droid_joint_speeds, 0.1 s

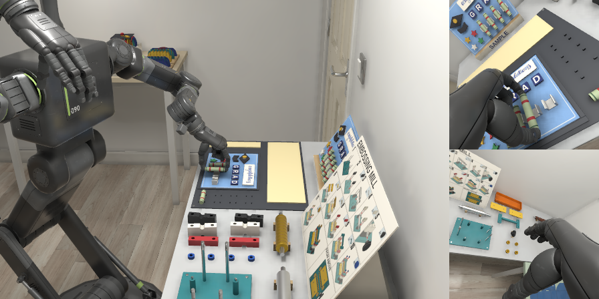R joints 114 58 -52 82 -102 115 -161, 425 -408 526, -1 0 -100, 100 0 -1, 96, tips 15 -12 123, 21 106 124, 4 106 125, -13 107 122, -28 104 102. L joints 30 55 -54 132 19 -93 81, 373 236 41, 0 0 -100, -94 -35 0, 40, tips 15 -9 124, 15 -83 125, 6 -45 62, -10 -42 56, -22 -42 51. Torso joints 326. Base. Camera 1080 -1048 818, -42 80 -44, 89 45 -2

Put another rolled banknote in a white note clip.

[0.00, 0.00, 0.00, 0.00, 0.00, 0.00, 0.00, 0.00, 0.000, 0.000, 0.000, 0.000, 0.000, 0.000, 0.000, 0.000, 0.000, 0.000, 0.000, 0.000, 0.000, 0.000, 0.000, -0.02, 0.00, 0.02, -0.04, -0.01, 0.04, -0.02, 0.74, 0.000, 0.000, 0.000, 0.000, 0.000, 0.000, 0.000, 0.000, 0.000, 0.000, 0.000, 0.000, 0.000, 0.000, 0.000, 0.000, 0.000, 0.000, 0.00]
